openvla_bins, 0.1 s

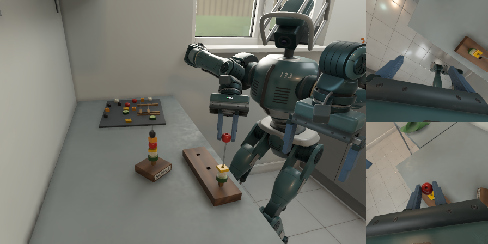R 121 39 654, -14 93 -34, -98 -9 16, 27. L 277 81 498, -3 91 42, -59 -35 72, 110. Base. Camera 508, 3 -91 -42

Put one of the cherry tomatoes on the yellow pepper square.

128 136 132 128 128 128 58 128 128 128 128 128 128 255 128 128 128
